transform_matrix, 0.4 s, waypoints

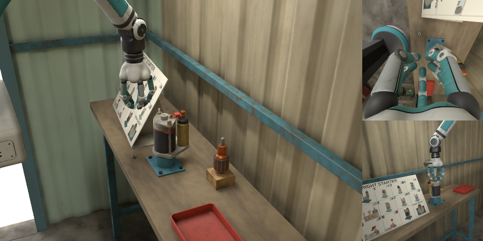R 555 273 230, 1 1 -100, 54 -84 0, 26, tips 0 -21 146, 20 -7 146, 12 17 146, -12 17 146, -20 -7 146. Camera 132 -825 757, 42 78 -45, 88 -47 0
matrix: 0.843 0.538 0.007 0.555 0.538 -0.843 0.005 0.273 0.009 -0.001 -1.000 0.230; gripper: 0.026; thumb: 0.000 -0.021 0.146; index: 0.020 -0.007 0.146; middle: 0.012 0.017 0.146; ring: -0.012 0.017 0.146; little: -0.020 -0.007 0.146

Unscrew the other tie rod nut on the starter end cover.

matrix: 0.989 -0.145 0.001 0.594 -0.145 -0.989 -0.004 0.202 0.002 0.003 -1.000 0.275; thumb: 0.000 -0.021 0.147; middle: 0.012 0.018 0.147; ring: -0.012 0.018 0.147
